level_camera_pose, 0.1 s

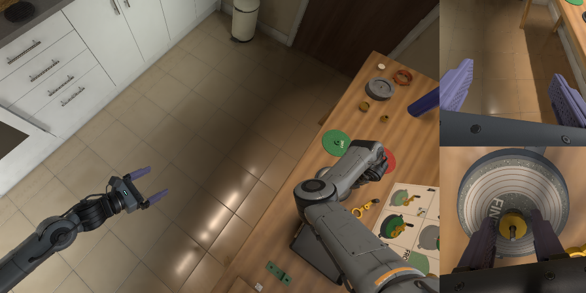R 500 878 189, 0 100 0, 99 0 -16, 44. L -219 712 154, 66 50 56, 66 -4 -75, 94. Camera 931, 0 93 37, 100 0 0
R625720297500600500599500484044 L445678288566550556566496425094

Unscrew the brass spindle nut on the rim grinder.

R625720297500600500584500446004
